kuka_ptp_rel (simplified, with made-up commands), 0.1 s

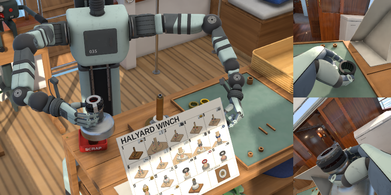R joints 117 18 8 58 -62 -3 53, 676 -80 288, -4 100 -7, 100 5 0, 44, tips 12 11 104, 17 67 105, 3 68 105, -11 69 102. L joints 120 78 28 82 -6 -20 -23, 560 445 52, 34 -73 -60, -91 -43 0, 20, tips 12 -17 104, 13 -62 105, 6 -37 56, -8 -34 50. Torso joints 695. Base. Camera 1838 -141 1172, -79 16 -59, 20 98 0

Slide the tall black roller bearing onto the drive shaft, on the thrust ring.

R: PTP_REL {A1 -0.05, A2 -0.01, A3 0.03, A4 -0.10, A5 0.02, A6 -0.03, A7 0.05}
R: GRIP(29.2)
L: PTP_REL {A1 7.40, A2 2.47, A3 -0.12, A4 3.25, A5 7.79, A6 1.45, A7 -2.07}
L: GRIP(5.4)
L: SET_thumb({thumb_x 0.0, thumb_y 4.6, thumb_z 1.5})
L: SET_index({index_x -0.4, index_y -4.6, index_z 1.6})
L: SET_ring({ring_x 0.0, ring_y 0.0, ring_z -1.2})
